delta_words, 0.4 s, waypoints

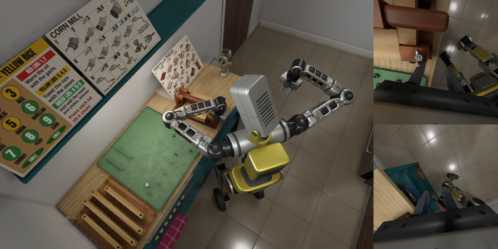R 507 1062 806, -1 100 0, 66 0 -75, 34. L 93 1170 675, 0 100 0, 82 0 -57, 50. Base. Camera 1279, -8 87 49, 100 9 0

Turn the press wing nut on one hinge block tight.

R right 0 L left 15 down 1 away 34 ccw 5 open 1
